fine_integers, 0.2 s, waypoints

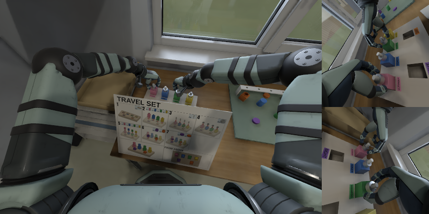R 574 -94 852, 0 -1 -100, 89 46 0, 35, tips 12 15 105, 20 63 105, 5 63 105, -9 34 55. L 612 43 852, 0 0 -100, -47 88 0, 35, tips 13 -16 104, 20 -63 105, 5 -63 105, -8 -34 55. Base. Head 0 57. Camera 125 0 1398, 54 0 -84, 0 -100 0
57355,-9414,85190,16284,26766,-131,3516,1240,1533,10489,2028,6313,10541,501,6305,10496,-878,3409,5501,61201,4286,85176,7544,-30444,45,3462,1310,-1575,10444,1977,-6310,10545,545,-6284,10526,-808,-3380,5502,0,0,0,0,10002

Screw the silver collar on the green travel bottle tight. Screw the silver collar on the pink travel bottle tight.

57399,-9458,85172,10124,29650,-101,3496,1250,1635,10492,2025,6320,10539,497,6266,10504,-878,3410,5477,61073,4204,85227,13950,-28109,-13,3423,1298,-1564,10444,1975,-6317,10543,542,-6291,10522,-807,-3381,5514,-5,-20,0,-9,10000
